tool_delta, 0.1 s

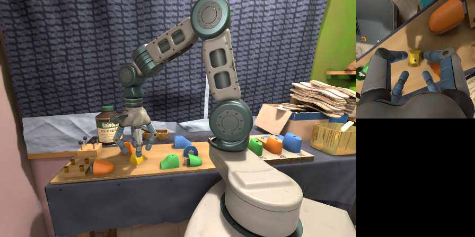R -152 262 560, 0 100 0, -38 0 93, 60, tips 0 -40 157, 40 0 158, 0 40 158, -40 0 157. Base. Camera 324, 0 25 97, 100 -1 0

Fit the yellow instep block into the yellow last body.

R500500509500500500501t500500500i500500500m500499500r500500500 B500500500
